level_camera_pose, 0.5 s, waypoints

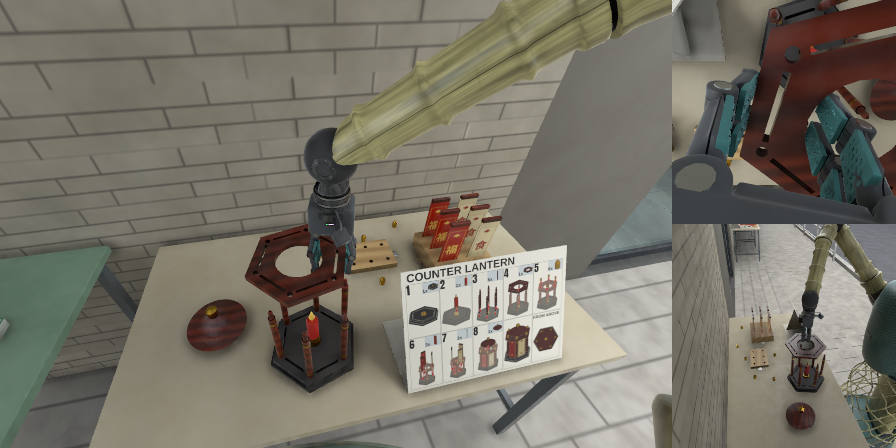R -8 447 417, 0 100 0, -100 -1 8, 53. Base. Head -3 40. Camera 759, 0 65 76, 100 0 0
R498612354500600500400499508053 B500500500 E500500

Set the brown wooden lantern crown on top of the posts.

R503626348500600500400500504044
